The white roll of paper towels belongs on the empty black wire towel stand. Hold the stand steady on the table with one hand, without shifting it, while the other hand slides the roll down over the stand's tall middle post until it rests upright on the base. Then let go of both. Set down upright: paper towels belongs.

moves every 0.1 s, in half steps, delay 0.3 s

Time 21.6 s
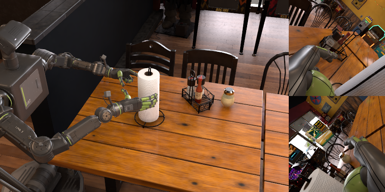C537 R496746586533499594594496467096t515464606i521629607m504630608r488631604l470624585e396763508 L483779656556517419418500443096t515512623i524395625m506394625r490460566l478461559e375785723

hold
hold
hold
hold
hold
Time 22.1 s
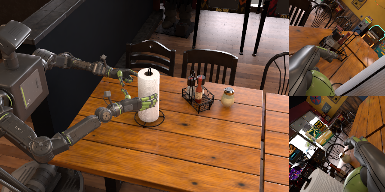C537 R496745586533499594594496467096t515464606i521629607m504630608r488631604l470624585e396763508 L483779656556517419418500443096t515512623i524394624m506394625r490460566l478461559e375785723

hold
hold
hold
hold
hold
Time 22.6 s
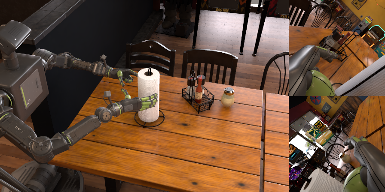C537 R496745586533499594594496467096t515464606i521629607m504630608r488631604l470624585e396763508 L483779656556517419418500443096t515512623i524394624m506394625r490460566l478461559e375785723

hold
hold
hold
hold
hold
